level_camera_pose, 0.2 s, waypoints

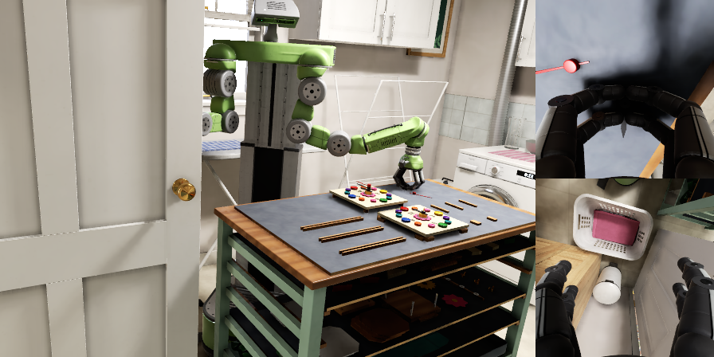R -429 442 1574, 0 100 0, 72 0 -69, 126, tips 18 -74 147, 18 74 147, -18 74 147, -18 -74 147. L 605 515 1769, 0 100 1, -71 0 70, 0, tips 18 8 131, 18 -7 131, -18 -9 131, -18 8 131. Base. Camera 522, 2 27 96, 100 -6 0
R393610644500600500572500431126t500500500i500500500m500500500r500500500 L651629692500600501429500570000t500500500i500500500m500500500r500500500 B500500500

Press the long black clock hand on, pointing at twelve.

L651629692500600500429500570000t500499499i500503498m500504497r500496497
